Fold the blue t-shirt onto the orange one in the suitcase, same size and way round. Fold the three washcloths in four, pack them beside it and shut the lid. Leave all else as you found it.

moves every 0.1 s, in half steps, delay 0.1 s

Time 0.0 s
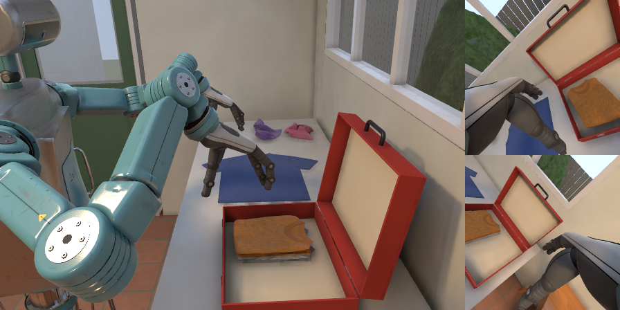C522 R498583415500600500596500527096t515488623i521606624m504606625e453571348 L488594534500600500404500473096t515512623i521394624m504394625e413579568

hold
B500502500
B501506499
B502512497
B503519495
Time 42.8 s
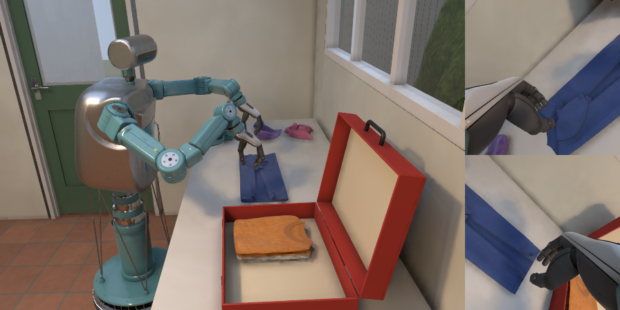C522 R507646591489599500599511499029t515525624i521569626m504569625e444627542 L511644675491600500400491501029t515475625i521432626m504431625e456602741

R468474514500500497500e498478486 L448486500500500500500
R479486510e499482490 L469492500
L490498501500500500500
hold
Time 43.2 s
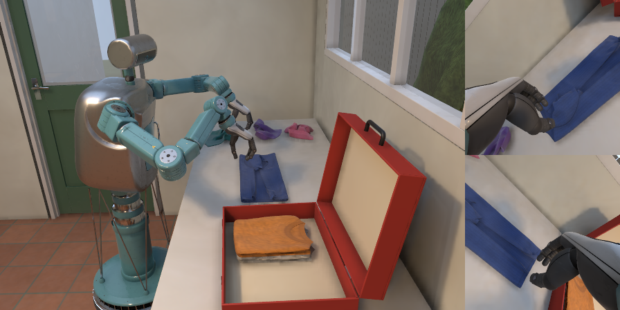C522 R502642593491600500600509499029t515525624i521569626m504569625e444624540 L503642676491600500400491501029t515475625i521432626m504431625e454601743

hold
hold
hold
R498502504503500500500
R495506512507496502500
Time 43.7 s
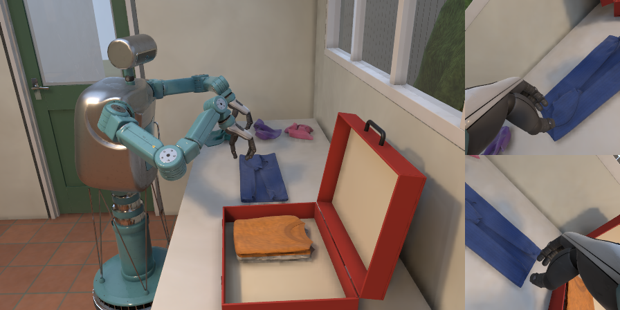C522 R502642593491600500600509499029t515525624i521569626m504569625e444624540 L503642676491600500400491501029t515475625i521432626m504431625e454601743

R491508523514494504500e496504495
R486510533519492507500e494502492
R480512541526490509500e491506492
R472512550532488512500e489510491
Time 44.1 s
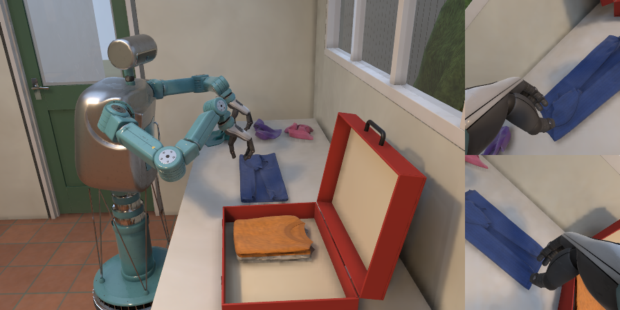C522 R499644599487599511599512505029t515525624i521569626m504569625e442625539 L503642676491600500400491501029t515475625i521432626m504431625e454601743

R466510558539488514500e487510490
R459504566544490518500e485510489 L500500500
R452494570549490521500e484512490
R445486574555492527500e482514489
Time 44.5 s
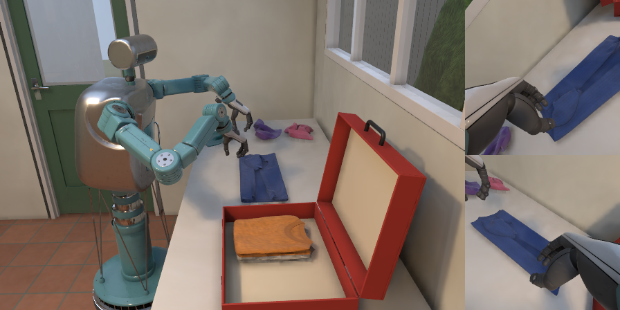C522 R491645613475590536596520518029t515525624i521569626m504569625e439627537 L503642676491600500400491501029t515475625i521432626m504431625e454601743

R443472572561496532500e480512486 L500500500
R443458569567498538500e477514485
R447442561572502544500e474514485
R455426552574508550500e473514484
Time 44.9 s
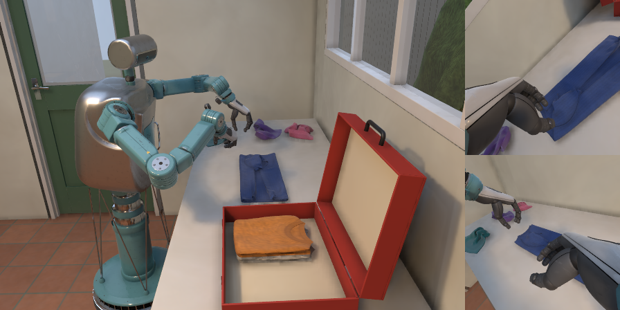C522 R480638628457563565590530531029t515525625i521569626m504569625e436629535 L503642676491600500400491501029t515475625i521432626m504431625e454601743

R469416537576514556500e472514482
R487408519577518563500e472514482
R507408499577524571500e470512483
R531414481575528575500e467512483
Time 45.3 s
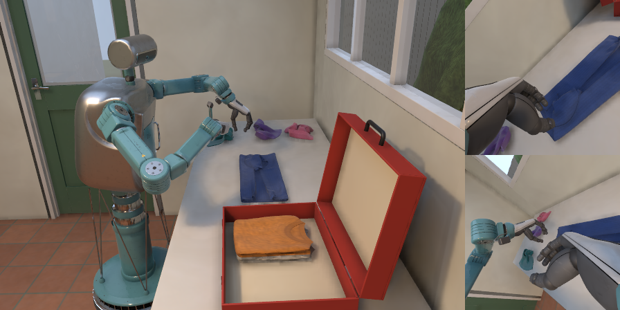C522 R473619637452500588579543543029t515525625i521569626m504569625e431632531 L503642676491600500400491501029t515475625i521432626m504431625e454601743

R554432462573532582500e469512485
R575456444570536588500e467510483
R589486429565540594500e469508485
R596512421563542599500e471508488
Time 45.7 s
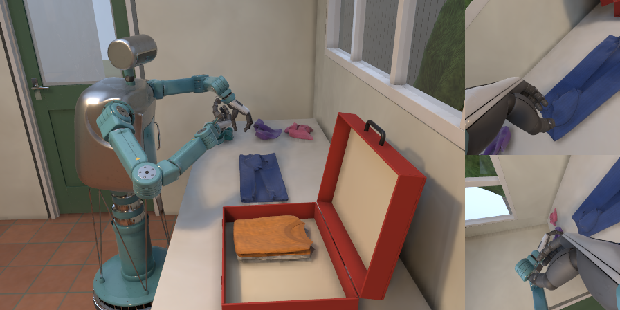C522 R487601627500432573557561556029t515525625i521569626m504569625e423634527 L503642676491600500400491501029t515475625i521432626m504431625e454601744

R593532421564538603500e481508493
R587544426568534605500e492504497
R573552438572530606500e503504503
R555554453577524605500e511504509
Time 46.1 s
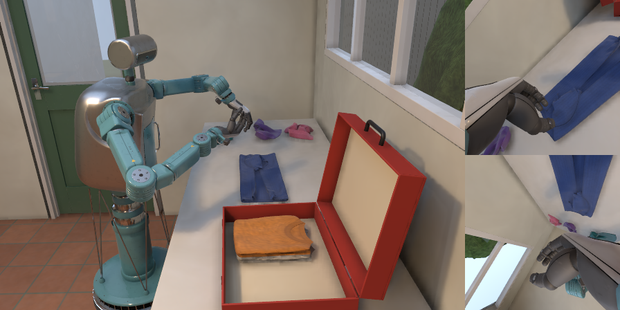C522 R509608609569434529526561575029t515525625i521569626m504569625e421635526 L503642676491600500400491501029t515475625i521432626m504431625e454601743

R536560472577520605500e516504513
R514566488573518604500e520504514
R491570505567516600500e520502514
R472572516559514597500e519502513
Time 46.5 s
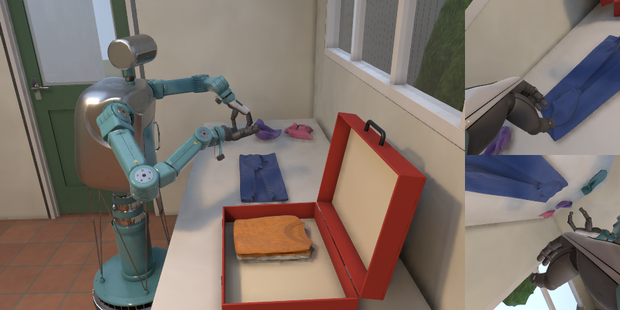C522 R516624603600496495505523597029t515525625i521569626m504569625e424636529 L503642676491600500400491501029t515475625i521432626m504431625e454601743

R454564523552512595500
R440560528544512591500
R429548531536510585500
R424538531528508579500
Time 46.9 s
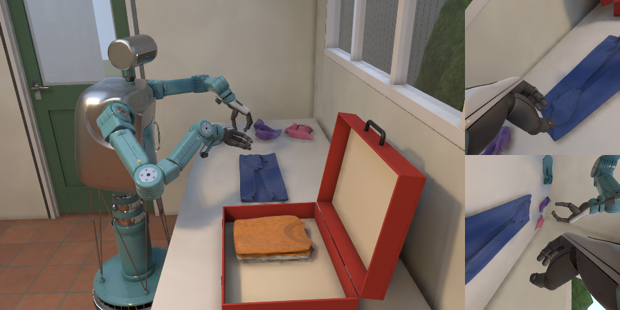C522 R505640608579561497511491599029t515525625i521569626m504569625e428636531 L503642676491600500400491501029t515475625i521432626m504431625e454601743

R421528528523506573500
R422520522517504567500
R425512517511502559500e509502511
R431506514507502552500e510504512
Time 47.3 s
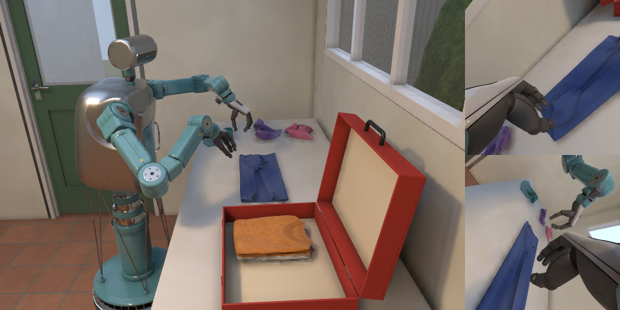C522 R487646614539592506522484596029t515525625i521569626m504569625e430636533 L503642676491600500400491501029t515475625i521432626m504431625e454601743

R438504511504500544500e509502511
R450500506501500536500e508500506
R460498503501500528500
R470498502500500521500
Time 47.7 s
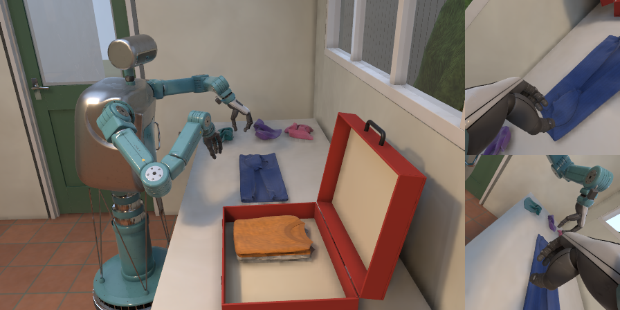C522 R473647616511599509526489596029t515525625i521569626m504569625e432636535 L503642676491600500400491501029t515475625i521432626m504431625e454601743

R480498501499500514500
hold
R497500500
hold
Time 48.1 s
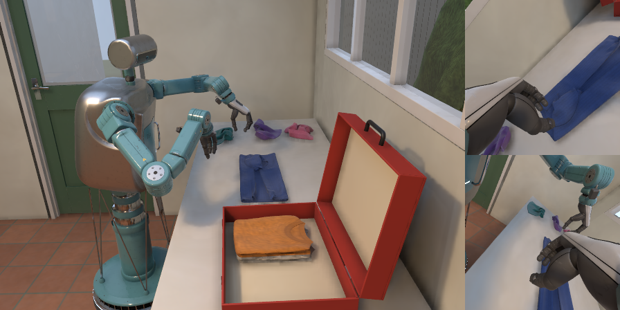C522 R469647616502600508527492596029t515525625i521569626m504569625e432636535 L503642676491600500400491501029t515475625i521432626m504431625e454601743

hold
B501500500
B506495500
B516487500
B527477500
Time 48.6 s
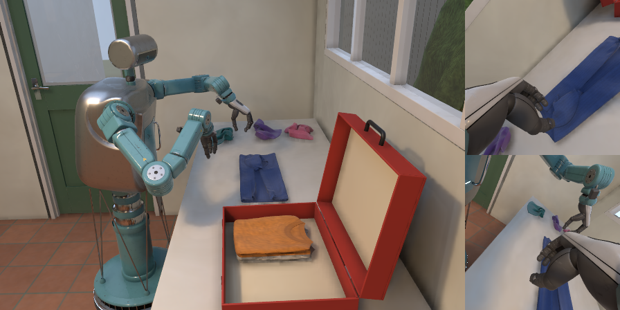C522 R472646614503600508527492596029t515525625i521569626m504569625e435636532 L505641674492600500400492501029t515475625i521432626m504431625e457601741

B537469500
B543464500
B545463500
B544464500
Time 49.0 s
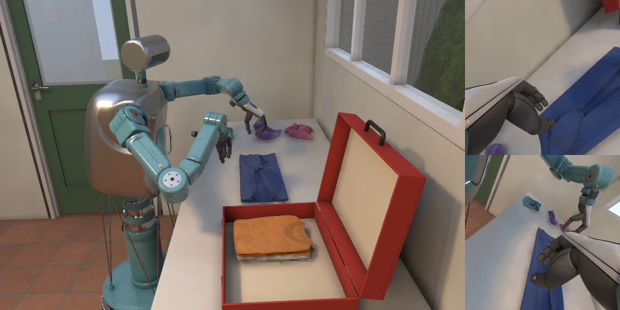C522 R490647598502600508527491596029t515525625i521569626m504569625e453636517 L523642658491600500400491501029t515475625i521432626m504431625e475601726

B540467500
B533472500
B523480500
B512489500
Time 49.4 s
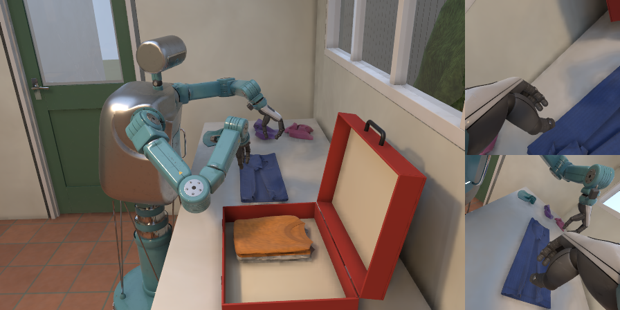C522 R505647585502600508527491596029t515525625i521569626m504569625e467636505 L538642645491600500400491501029t515475625i521432626m504431625e489601713

hold
hold
hold
hold
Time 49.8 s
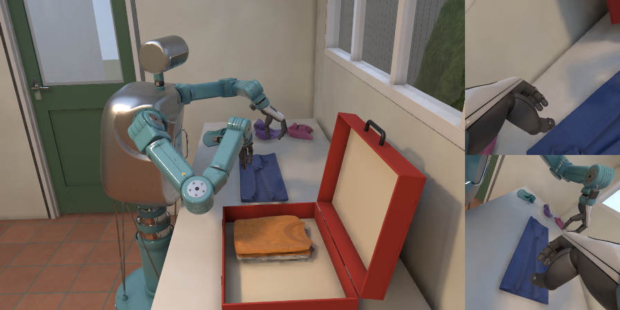C522 R505647585503600508527491596029t515525625i521569626m504569625e468636504 L539642645491600500400491501029t515475625i521432626m504431625e490601712

hold
hold
hold
R500506500 L504504489500508500500
R500512500t500499500i500501500 L509508477500516500500t500501500i500499500m500499500
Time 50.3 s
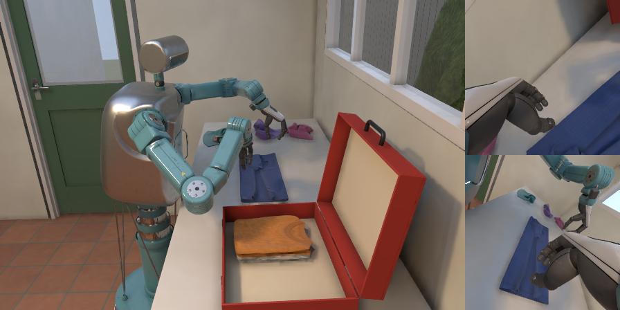C522 R505647585503600508527491596029t515525625i521569626m504569625e468636504 L539642644491600500400491503029t515475625i521432626m504431625e490601712

R500516500 L511510470500522500500
R501516502m500501500 L511512467500524500500
R500518503 L511514464500526500500
R498520501t500499500 L512516461500530500500t500501500i500499500m500499500
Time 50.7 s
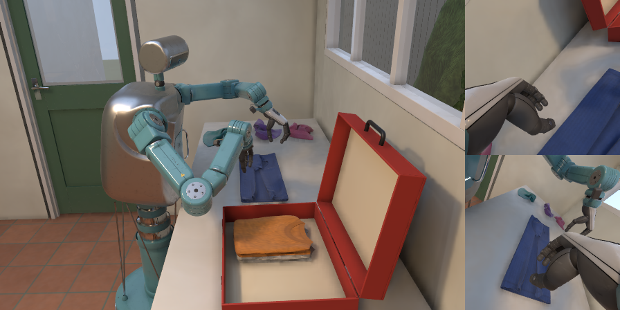C522 R505651585502600508527491596030t515524624i521570626m504569625e467637504 L541645637491600502402491520030t515476625i521431626m504430625e492603708

R500522500 L512518458499532498500
R500524500i500501500m500501500 L511520454499532498500t500501500
R501524502 L509524453500532500500
R501524502t500499500 L507524449500534500500t500501500i500499500m500499500
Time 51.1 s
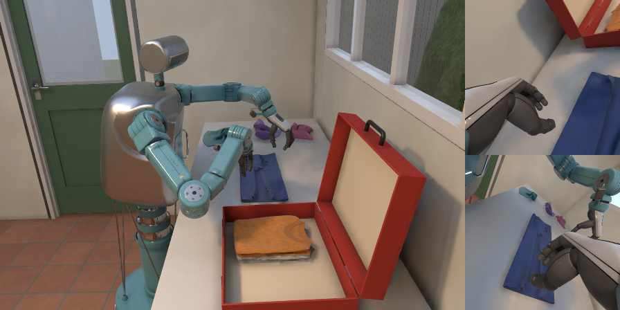C522 R505655585502600508527491596032t515524624i521570626m504570625e465639504 L544649628492600504410491542032t515476625i521430626m504430625e495606703

R498524501 L506526448500536500500
R498524501 L506528448500536500500t500501500e511510464
R500524500 L504530446500536500500e512510461
R500526500t500499500i500501500m500501500 L503530445499536498500t500501500i500499500e510514460
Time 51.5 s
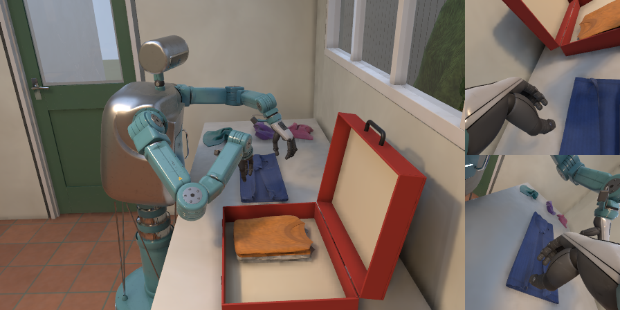C522 R505660586502600508527491596033t515523624i521570626m504571625e463641504 L545654618493600506422491562033t515477625i521429626m504429626e497608697

R500526503 L499530443499534498500
R500524503 L497530444500534500500m500499500
R501524502 L497532444500534500500
R500522500i500501500 L497534447500534500500
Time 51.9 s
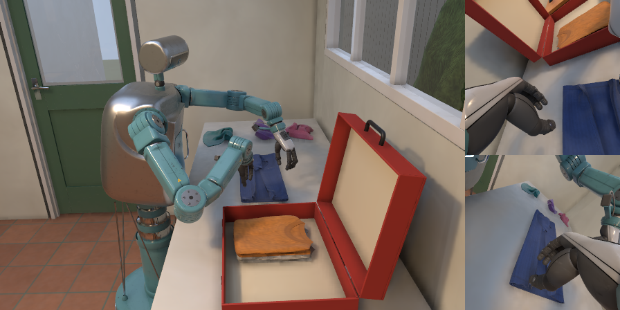C522 R505665586502600508527492596034t515522624i521571626m504571625e461643504 L545660606495600508440491580035t514478625i521428626m504428626e499611687

R498520501 L496534449499532498500
R498520501 L494532450499528498500t501501500
R501520502 L494530453500526500500
R501518502t500499500m500501500 L495528457500526500500
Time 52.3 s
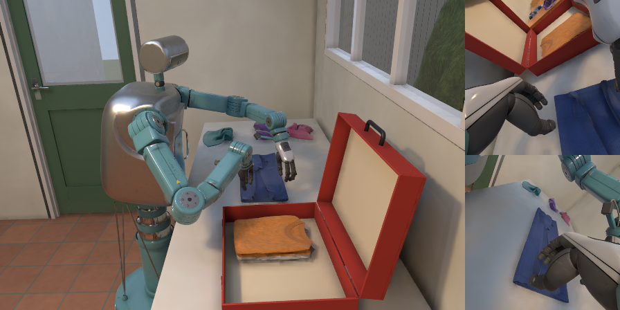C522 R505670586502600508527492596035t515522624i521572626m504572625e459644504 L544667595497600508460491591035t515478625i521428626m504428626e499615676

R500516500 L493528461500524500500
R500514500 L493524467500520500500
R500508500 L496514480
L499506493500504500500
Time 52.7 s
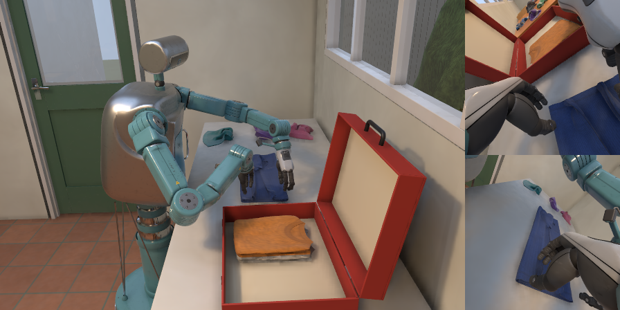C522 R505673586502600508527492596036t515522624i521572626m504572625e458645504 L542673588498600509475491596036t515478625i521428626m504428626e498618666

hold
hold
hold
R498508501 L497508497
R497518500 L495518494
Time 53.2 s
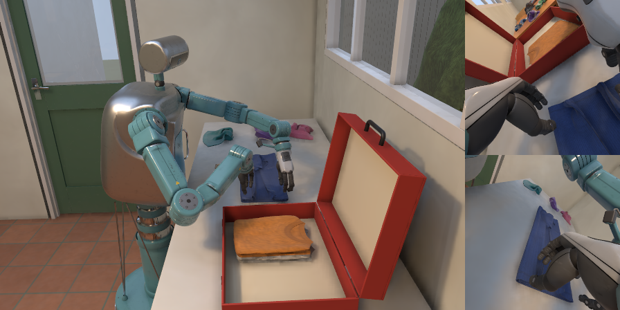C522 R505673586503600508527491596036t515522624i521572626m504572625e458645504 L542673587498600509475491597036t515478625i521428626m504428626e498618665

R497526500 L494526492
R497530500 L495528494
R497530500 L497530497
R498530501 L499530498
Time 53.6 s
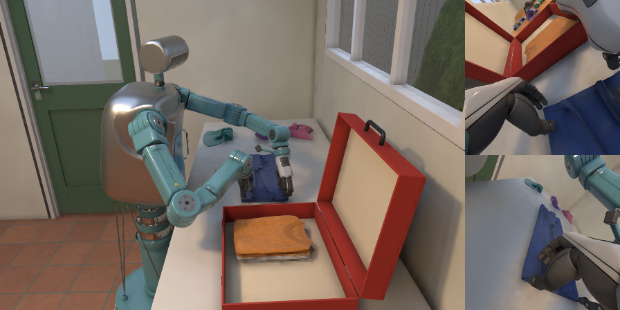C522 R505679586502600508527491596036t515522624i521572626m504572625e456647504 L541678586498600509475491596036t515478625i521428626m504428626e497621663

R500528500 L499528498
R500522500 L500524500
R500514500 L500514500
L500508503500500500500
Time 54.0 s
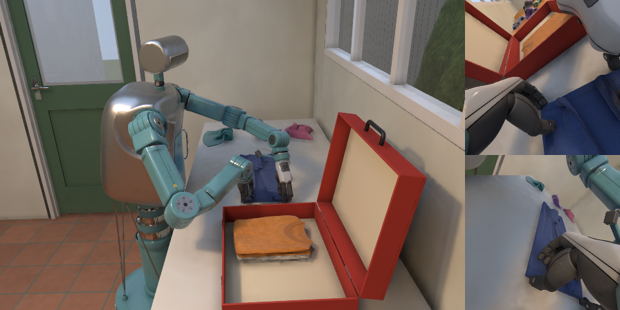C522 R505683586503600508527491596036t514522624i521572626m504572625e454648505 L541683586498600508475492597035t515479625i521428626m504429624e496624662

Rt501499500
Ri500500499 L500508503m501497501
Li500499499
Rt501502500i500497500m500499500 Lt500497500i500503500m500499501
R500508503t501510499i500492499m500496499 L500508506t500491498i500507499m500501500
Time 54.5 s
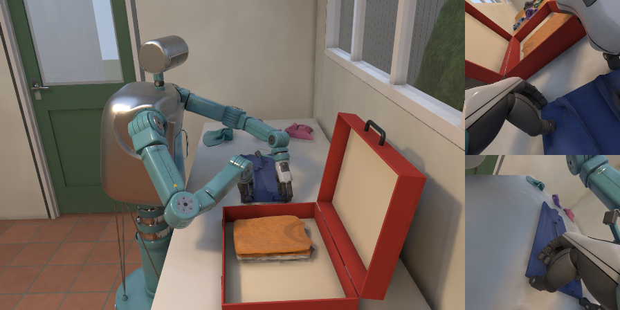C522 R505683586503600508527492596036t515521624i521572625m504572625e455648505 L541683586498600508475492597035t515478625i521428625m504429624e496624662

R501508504t502518496i499487497m500494498 L499508508t501484497i500511498m500504500e502496506
R501508507t502520495i499487497m500493498 L498508510t502479494i499513496m500506499
R502506506t501515496i499490498m500494499 L498506510i499511497m500505500
R501504504t501509498i500493499m500495500 L499506508t501489496i500508498m500504500
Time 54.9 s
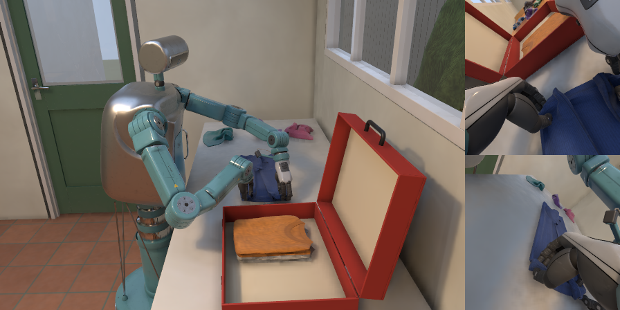C522 R505684588503600508527491596008t516539620i520560623m504564623e455649506 L541684587498600508475492597008t517460620i521440623m504436623e496624664

R501504504t501507498i500493498m500496500 L499504508i500507499m500503500
R501504504t501507498i500493498m500496500 L499504508t500493498
R502504506t501508498i500492498m500496500 L498504510t500492498i499508498m500503500
R501504507t501509498i500492498 L498504510t501491498
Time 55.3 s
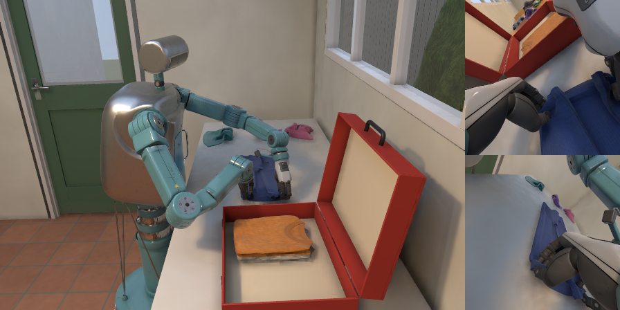C522 R505684589503600508527491596004t516540621i521558623m504561623e455649506 L540684588498600508475492597005t516460620i521442624m504439623e496624665

R501504507t501510497i500491498m500496500 L499504508t501491497i500509497m500503500
R502504506t501511496i499490497m500496499 L499504508t501490497i500510497m500503500
Rt501512496 Lm500504500
Ri499489496m501496499
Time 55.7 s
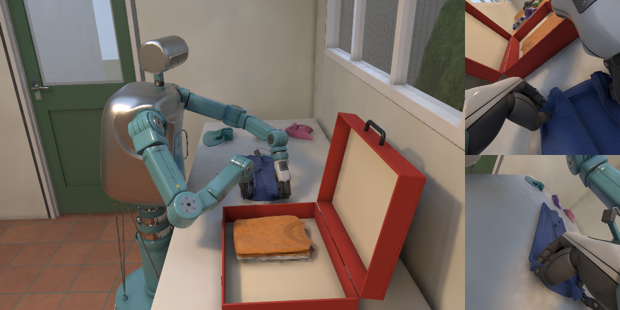C522 R506683590503600509527491596002t516540622i520557624m504558623e456650508 L540683589498600508475492597003t517459621i521442624m504441623e497624667

R500506500 Lt501488496i499511496m500504499
Rt501513495 Li499512496
Ri500488496m500496499 L500506506
R500506500 Lm500504499
Lt501487495
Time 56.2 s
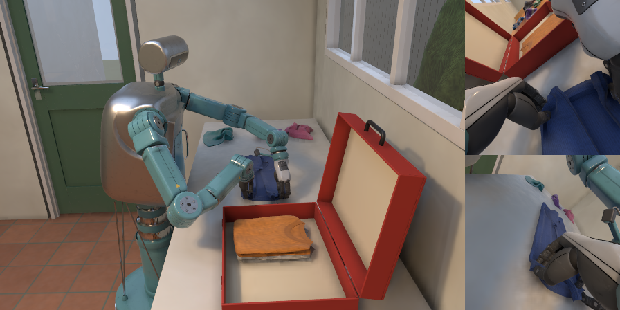C522 R506683590503600509527491596002t516540622i521557625m505557624e456650508 L540683589498600508475492597002t516459622i520442625m504442623e497624667

R500506500t501514495m500496499
Ri499488495m500496498 Li500513496m500504499
hold
Rt501515494m500495498 Lt501486495
Li499513495m501505499
Lt501485494
Li499514495m500505498
Lt501484494
hold
hold
Lm501505498
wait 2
R499494508 L500494513500500500500
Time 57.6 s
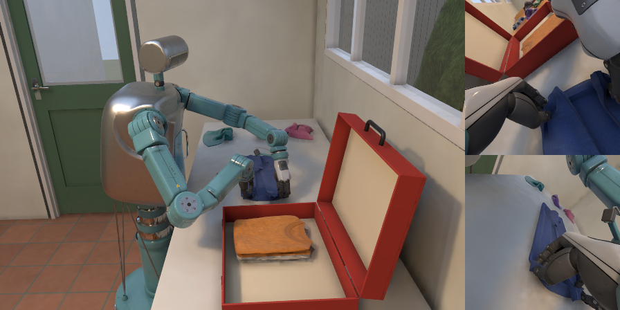C522 R506683590503600509527491596002t516540622i521557625m504556624e456650508 L540683589498600508475492597002t517459623i521443626m504443624e497624667

R497480518498500501500 L501482523497500500500
R498468528497500503500i499487495 L503468529i499515494
R496460529496500501500 L502460530496500498500
R496456532 L502458533494500500500
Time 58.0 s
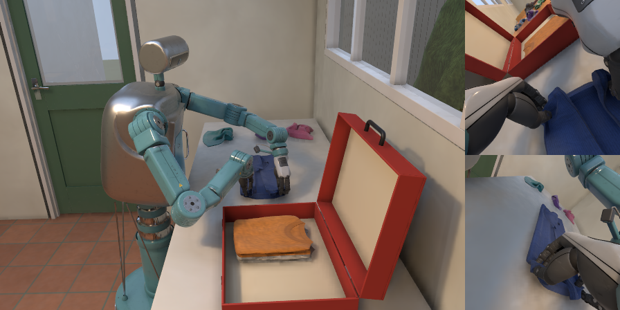C522 R505679594502600507527493596002t516540622i521556625m504556624e461650511 L540679594499600506475493597002t517460623i522443626m505443624e497622675

R497456537497500500500 L500456537494500500500t500483493
R498454541496500501500 L501452541494500500500
R497452542 L502452543493500498500
R498452544497500503500 L501454544493500498500e497480552
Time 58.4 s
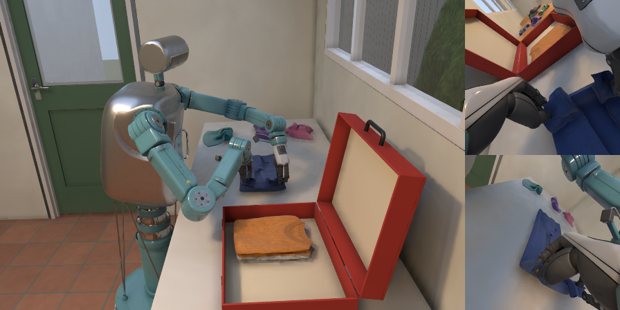C522 R505669602502600504527495596002t516539623i521556625m504556624e470648519 L541669602500600502475498597002t517459623i522443626m505443625e497619685

R498454544496500501500 L499454545494500500500
R499454545496500501500 L501454547494500500500
R498454547496500501500t501516494 L501456547494500500500
R498456547494498502500 L501458544494500500500
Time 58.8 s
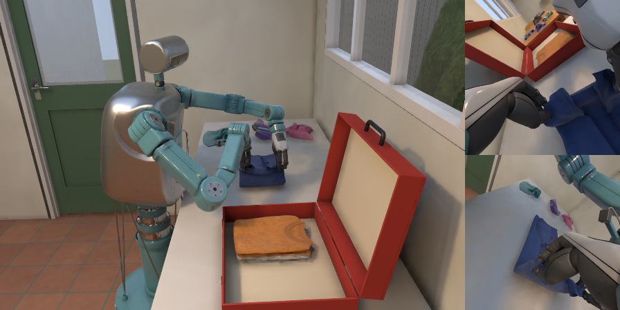C522 R504659611501600501527498596002t516539623i521556625m504556624e479645530 L541659611501600497475503597002t517459623i522443626m505443625e496616696

R499460545 L501460544494500500500
R501464541497500503500 L501464541494500500500
R500466537 L501466538496500498500
R500470534497500500500e526468533 L500470534
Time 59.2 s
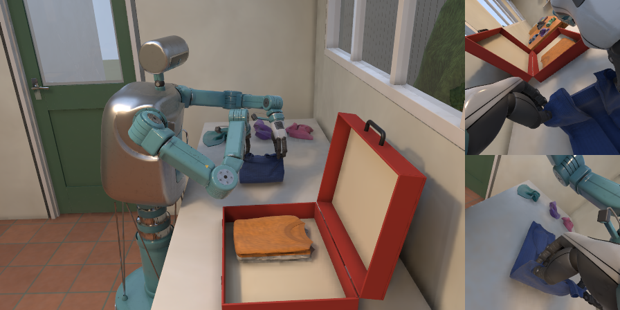C522 R504651620499600498527502596002t516540623i521556625m504556624e486640540 L541651620502600493475507597002t517459623i522443626m505443625e493613704

R499476530497500500500e527462522 L499476530497500500500
R500486518e516472510 L500486518
hold
hold
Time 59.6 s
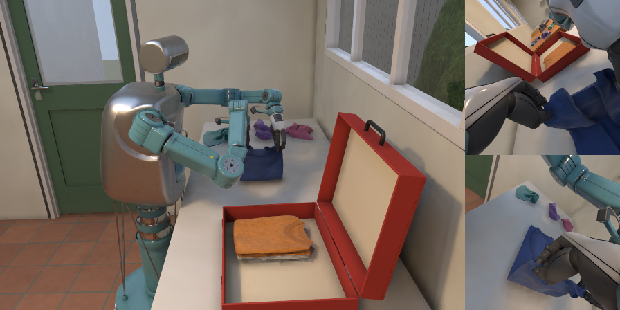C522 R504647625499600497527504596002t516540623i521556625m504556624e490634543 L541647625502600492475509596002t517459623i523443626m505443625e492612707

hold
hold
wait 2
B500502500
B499510500
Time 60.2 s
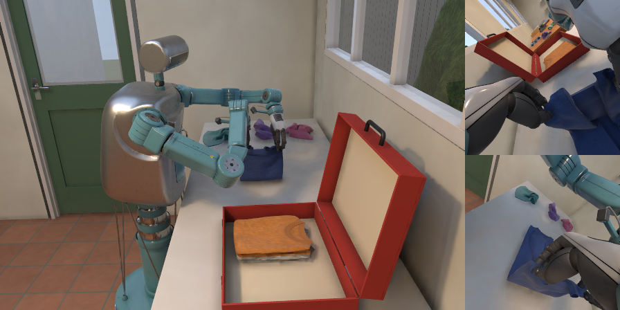C522 R504647625499600497527503596002t516540623i521556625m504556624e490634543 L541647625502600492475509596002t517459623i523443626m505443625e492612707

B499524499
B500538499
B500549499
B499556499
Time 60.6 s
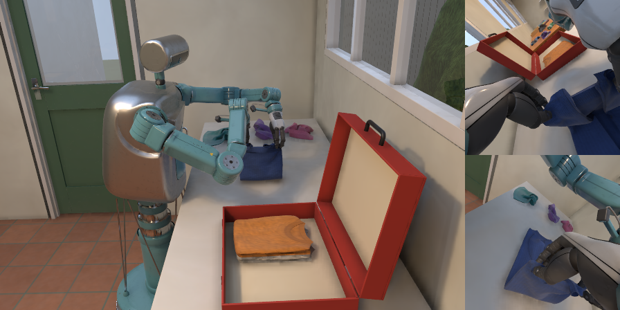C522 R504647637499600497527503596002t516540623i521556625m504556624e489634558 L541646637502600492475508596002t517459623i523443626m505443625e492612722

B499557499
B499552499
B500542499
B500529499
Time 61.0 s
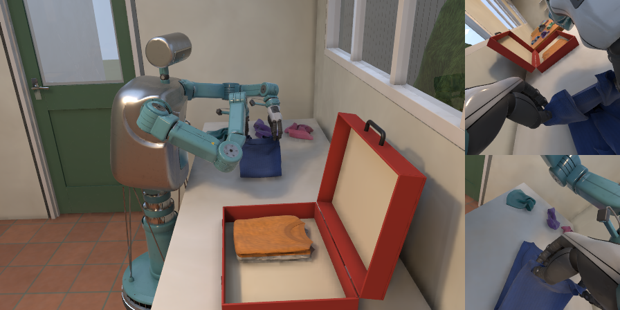C522 R504647661499600497527503596002t516540623i521556625m504556624e489634580 L541647661502600491475509597002t517459623i523443626m505443625e492612745

B500514500
hold
hold
hold
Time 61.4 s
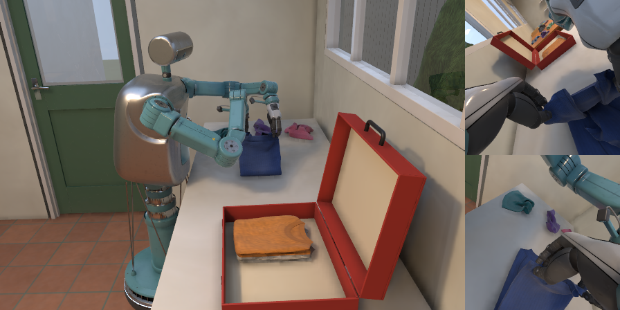C522 R504647667499600497527503596002t516540623i521556625m504556624e489634584 L541647666502600492475509597002t517459623i523443626m505443625e492612748

hold
hold
hold
hold
hold
